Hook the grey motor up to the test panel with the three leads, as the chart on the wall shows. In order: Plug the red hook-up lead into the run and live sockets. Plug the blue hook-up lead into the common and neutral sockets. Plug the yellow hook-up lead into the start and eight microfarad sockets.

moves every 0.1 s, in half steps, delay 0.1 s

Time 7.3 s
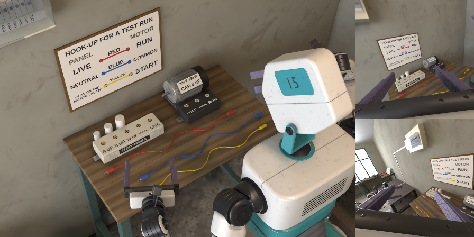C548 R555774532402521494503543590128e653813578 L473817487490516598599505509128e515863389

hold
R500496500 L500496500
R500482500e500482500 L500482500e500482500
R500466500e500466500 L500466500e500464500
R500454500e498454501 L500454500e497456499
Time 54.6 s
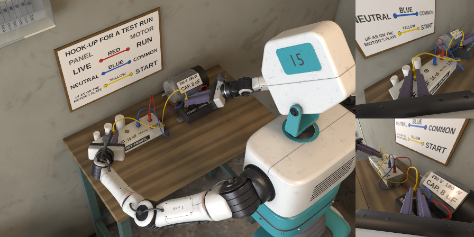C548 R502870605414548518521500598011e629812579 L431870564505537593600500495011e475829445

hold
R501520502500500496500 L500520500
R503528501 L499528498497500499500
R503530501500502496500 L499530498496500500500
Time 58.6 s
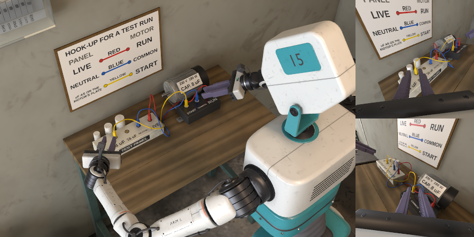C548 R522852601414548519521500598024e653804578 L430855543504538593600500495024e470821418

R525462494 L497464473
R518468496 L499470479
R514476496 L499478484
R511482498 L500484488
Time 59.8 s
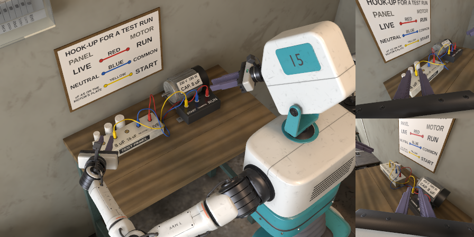C548 R528842600414548518521500598024e659799578 L430846536505537593600500495024e469816412

hold
hold
hold
hold
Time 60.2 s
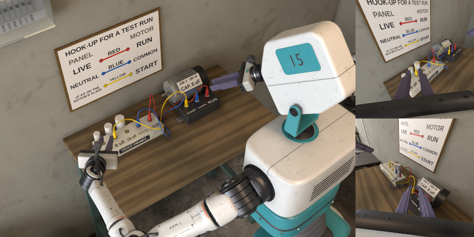C548 R528842600414548518521500598024e659799578 L430846536505537593600500495024e469816412

done
